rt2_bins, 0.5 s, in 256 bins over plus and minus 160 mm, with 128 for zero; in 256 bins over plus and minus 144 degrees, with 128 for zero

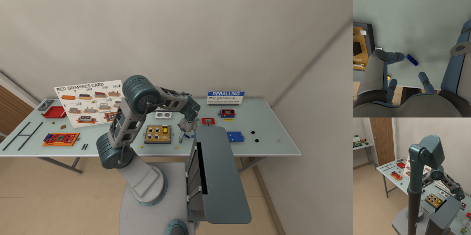R -134 -321 51, 0 0 -100, -80 60 0, 58, tips 0 -39 157, 129 0 134, 0 39 157, -77 0 158. Base. Head -90 52. Camera -60 88 746, 0 -62 -79, -100 0 0

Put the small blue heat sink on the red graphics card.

0 128 127 106 128 128 128 162 128 128 128 128 128 128 128 128 128 128 128 128 128 128 128 128 128
